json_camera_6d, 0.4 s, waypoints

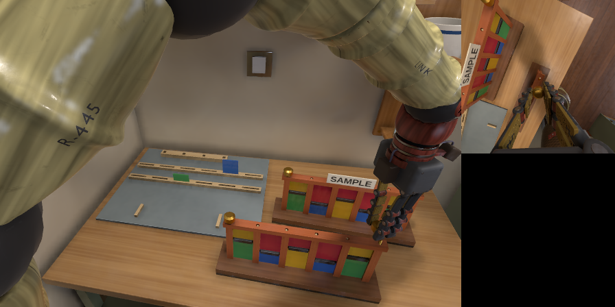R 301 141 572, 1 82 58, 24 56 -79, 25. Base. Camera 1490, -2 -82 -57
{"arm": {"position": [0.301, 0.141, 0.572], "rotation": [0.970, -0.149, 0.194, 0.245, 0.557, -0.793], "gripper": 0.025}, "base": [0.000, 0.000, 0.000]}

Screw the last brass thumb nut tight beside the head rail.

{"arm": {"position": [0.306, 0.160, 0.584], "rotation": [0.969, -0.155, 0.192, 0.247, 0.552, -0.797], "gripper": 0.015}, "base": [0.001, 0.000, 0.000]}
